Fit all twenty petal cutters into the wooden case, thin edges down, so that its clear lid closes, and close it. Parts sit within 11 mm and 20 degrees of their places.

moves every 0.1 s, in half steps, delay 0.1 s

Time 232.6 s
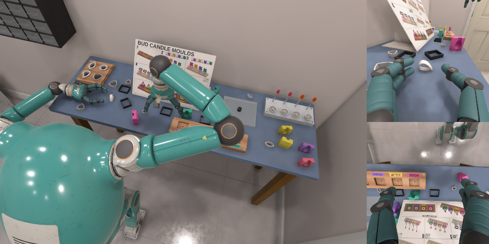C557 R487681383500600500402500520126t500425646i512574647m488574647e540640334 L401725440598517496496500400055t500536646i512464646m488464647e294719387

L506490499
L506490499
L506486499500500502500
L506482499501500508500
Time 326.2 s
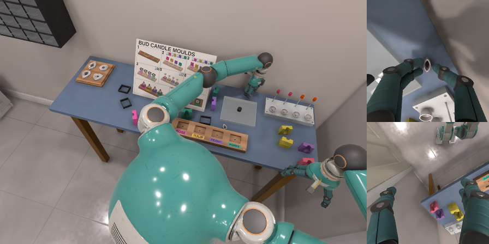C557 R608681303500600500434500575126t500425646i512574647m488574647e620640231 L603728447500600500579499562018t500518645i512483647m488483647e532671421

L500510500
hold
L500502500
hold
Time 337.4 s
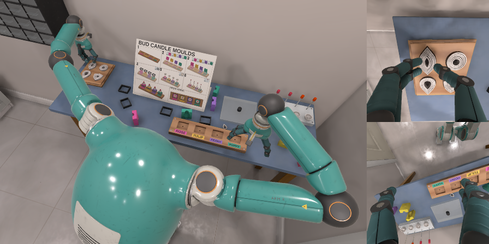C557 R568681344500600500416500554126t500425646i512574647m488574647e599640278 L373719502501600500595499468022t500520646i512481647m488480647e379659428

hold
hold
hold
B500498500
B501492500
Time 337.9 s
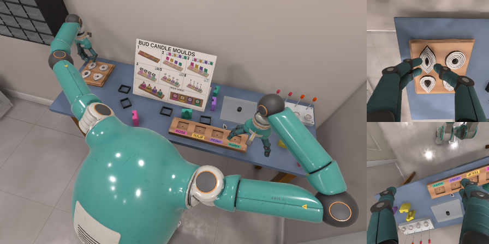C557 R568681344500600500416500554126t500425646i512574647m488574647e599640278 L373718502501600500595499468022t500520646i512481647m488480647e379658428

B502484500
B502476500
B502471500
B503469500
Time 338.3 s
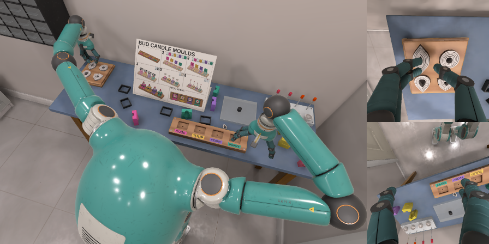C557 R573681341500600499416500554126t500425646i512574647m488574647e604640276 L378718500501600499595499468022t500520646i512481647m488480647e384658425

B503472500
B502476500
B501483500
B501491500
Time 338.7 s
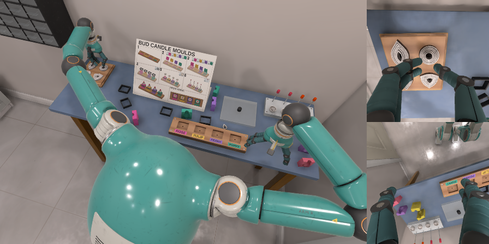C557 R584681335500600500416500554126t500425646i512574647m488574647e615640270 L389717494500600500595499468022t500520646i512481647m488480647e395658420

hold
hold
L498502500
hold
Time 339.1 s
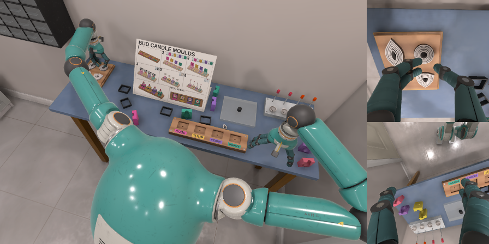C557 R586681334500600500416500554126t500425646i512574647m488574647e617640269 L391718493501600500595499468022t500520646i512481647m488480647e397658419

hold
hold
hold
L504478496
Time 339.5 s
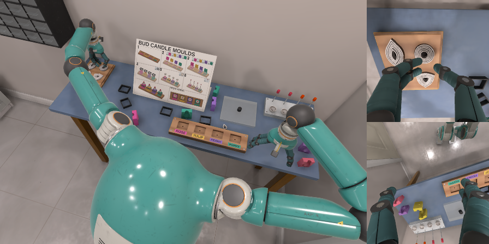C557 R586681334500600500416500554126t500425646i512574647m488574647e617640269 L391718493501600500595499468022t500520646i512481647m488480647e397658418

L513456487
L535446468
L557450448
L575464430
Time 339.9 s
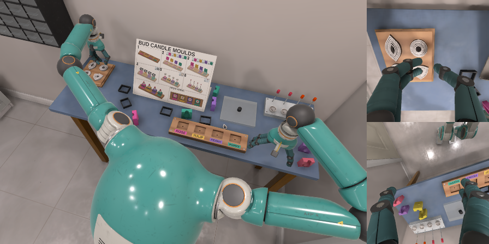C557 R586681334500600500416500554126t500425646i512574647m488574647e617640269 L396709488500600500595500468022t500520646i512481647m488480647e394653415

L590482418
L601494411
L605498410
L607500412
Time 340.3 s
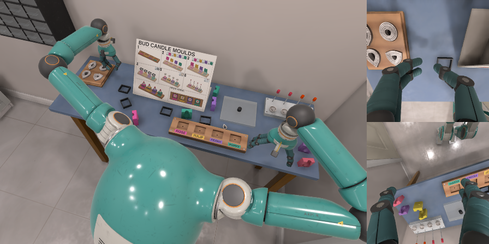C557 R586681334500600500416500554126t500425646i512574647m488574647e617640269 L416705471500600500595500468022t500520646i512481647m488480647e386643403

L611500412
L610500416
L612502418
L617502423498502500500
